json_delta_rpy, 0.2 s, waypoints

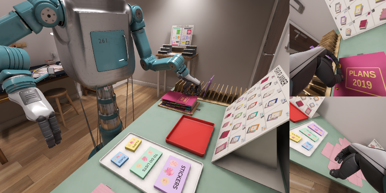R 396 -404 163, 0 0 -100, 100 0 0, 33, tips 15 23 124, 21 71 125, 4 71 125. L 458 296 52, -1 0 -100, -68 -74 1, 5, tips 17 -33 106, 20 -60 108, 7 -45 63. Base. Camera 794 -447 427, -63 65 -44, 72 69 -2

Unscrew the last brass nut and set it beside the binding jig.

{"right": {"position": {"x": 0.2, "y": 0.1, "z": -0.2}, "rotation": {"roll": 0.1, "pitch": 0.0, "yaw": 0.0}, "thumb": {"thumb_x": 0.3, "thumb_y": -0.4, "thumb_z": -0.1}, "index": {"index_x": 0.0, "index_y": 0.2, "index_z": 0.0}, "middle": {"middle_x": 0.0, "middle_y": 0.2, "middle_z": 0.1}}, "left": {"position": {"x": 2.4, "y": -2.0, "z": -1.0}, "rotation": {"roll": 0.0, "pitch": 0.0, "yaw": -12.5}, "grip": 0.07, "thumb": {"thumb_x": 1.0, "thumb_y": 2.0, "thumb_z": 0.0}, "index": {"index_x": -1.0, "index_y": -1.0, "index_z": 0.0}, "middle": {"middle_x": 0.0, "middle_y": -0.1, "middle_z": 0.0}}, "base": {"forward": 0.1, "left": 0.0, "turn_left": 0.0}}
